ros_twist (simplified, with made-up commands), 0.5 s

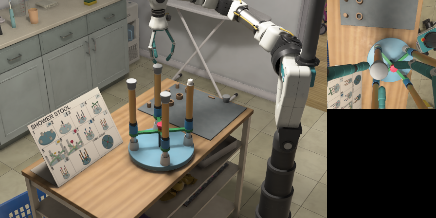R 571 -277 433, -3 5 -100, -55 83 5, 56, tips 0 -34 198, 30 17 199, -29 18 199. Base. Camera 316 1627 1383, 10 -84 -54, -99 -12 0

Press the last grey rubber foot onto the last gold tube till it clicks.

twist: {linear: {x: -0.145, y: -0.161, z: -0.078}, angular: {x: -0.02, y: -0.01, z: 0.00}}
gripper: {position: 0.064}
thumb: {thumb_x: 0.000, thumb_y: 0.000, thumb_z: 0.000}
index: {index_x: -0.002, index_y: 0.000, index_z: 0.000}
middle: {middle_x: 0.000, middle_y: -0.002, middle_z: 0.000}
cmd_vel: {linear: {x: 0.000, y: 0.000}, angular: {z: 0.000}}
